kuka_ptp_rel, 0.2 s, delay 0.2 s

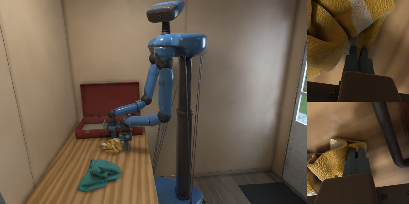R joints -19 10 73 0 -82 35, 467 -83 28, 1 0 -100, -28 -96 0, 3. L joints -26 -6 88 0 -83 -64, 358 80 15, -1 1 -100, -100 -1 1, 6. Torso joints 815. Base. Camera 298 1511 785, -11 -96 -27, -99 12 -2

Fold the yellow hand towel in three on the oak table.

R: PTP_REL {A1 0.18, A2 -0.66, A3 2.41, A4 0.00, A5 -1.72, A6 1.60}
R: GRIP(0.1)
L: GRIP(7.5)
